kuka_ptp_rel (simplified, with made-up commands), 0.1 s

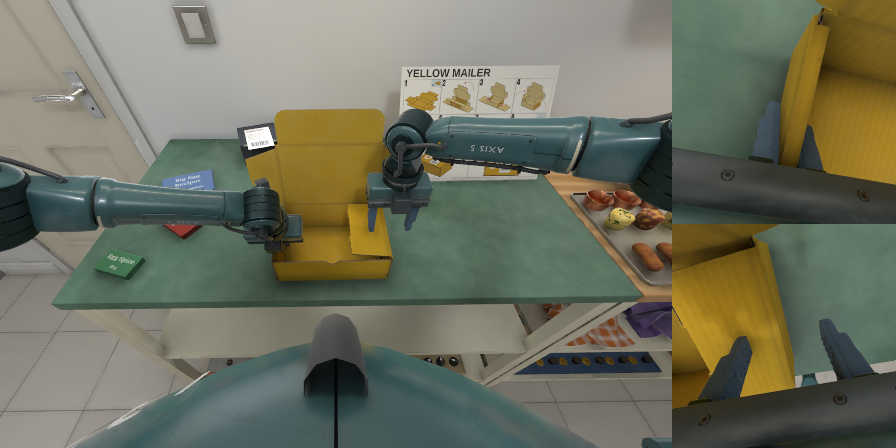R joints 89 28 -101 89 -91 77 -121, 493 -113 94, 2 0 -100, 4 -100 0, 66. L joints 80 32 -108 99 -129 64 -96, 509 124 19, 42 1 -91, 4 -100 0, 9. Torso joints 458. Base. Head 0 48. Camera 103 0 524, 67 0 -74, 0 -100 0

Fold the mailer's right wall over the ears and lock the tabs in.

R: PTP_REL {A1 -0.30, A2 0.04, A3 -0.78, A4 1.68, A5 -3.33, A6 -1.97, A7 2.57}
R: GRIP(66.2)
L: GRIP(0.0)
